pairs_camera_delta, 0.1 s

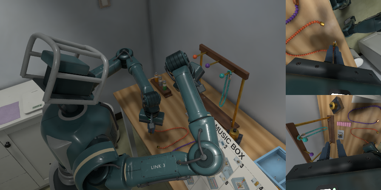R 210 -18 854, 49 41 77, -61 79 -3, 22. L 42 173 1078, 1 74 67, -96 -17 20, 6. Base. Camera 1690, -11 -75 -65

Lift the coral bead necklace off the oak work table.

R: position x=-28 y=+48 z=+31 rotation rx=-5.5 ry=-9.0 rz=-1.2 | L: position x=-3 y=-24 z=+2 rotation rx=-0.8 ry=-15.3 rz=-5.2 grip=-6 | base forward=+0 left=+0 turn_left=+0.0
